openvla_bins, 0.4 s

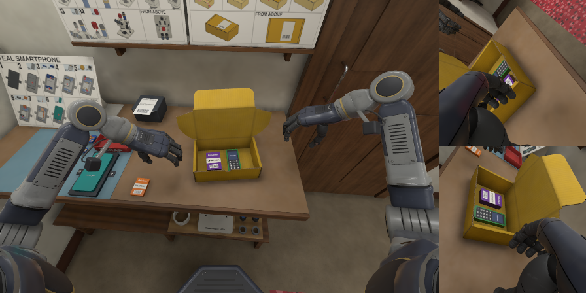R 250 -19 564, -5 62 78, -93 -31 19, 60, tips 15 9 124, 21 84 126, 4 84 125, -13 85 122, -28 87 109. L -179 47 567, 0 48 88, -100 -3 2, 70, tips 15 -5 124, 21 -89 125, 4 -90 125, -13 -90 121, -28 -92 108. Base. Head 0 50. Camera 586, 0 -64 -77

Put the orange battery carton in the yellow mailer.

128 128 128 128 128 128 158 128 128 128 128 128 128 128 128 128 128 128 128 128 128 128 63 148 123 109 135 138 186 128 128 128 128 128 128 128 128 128 128 128 128 128 128 128 128 128 128 128 128
